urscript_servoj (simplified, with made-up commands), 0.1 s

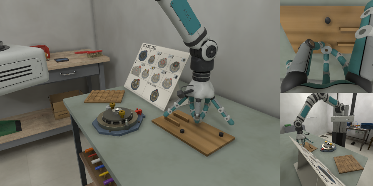R joints 33 63 77 0 39 -48, 585 -334 50, 0 0 -100, 96 27 0, 27, tips 0 -20 147, 113 -37 129, 12 18 147, -14 18 148, -113 -37 129. Torso joints 856. Base. Camera -108 -552 433, 76 52 -37, 56 -83 -3
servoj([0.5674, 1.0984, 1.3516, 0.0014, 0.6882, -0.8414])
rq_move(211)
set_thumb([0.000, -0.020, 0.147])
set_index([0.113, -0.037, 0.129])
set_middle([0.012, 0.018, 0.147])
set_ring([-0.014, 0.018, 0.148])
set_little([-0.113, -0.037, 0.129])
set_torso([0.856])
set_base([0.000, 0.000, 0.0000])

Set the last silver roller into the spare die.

servoj([0.5338, 0.9836, 1.5639, 0.0017, 0.5922, -0.6599])
rq_move(235)
set_thumb([0.000, -0.013, 0.143])
set_middle([0.007, 0.013, 0.145])
set_ring([-0.009, 0.012, 0.145])
set_base([0.000, 0.000, 0.0002])
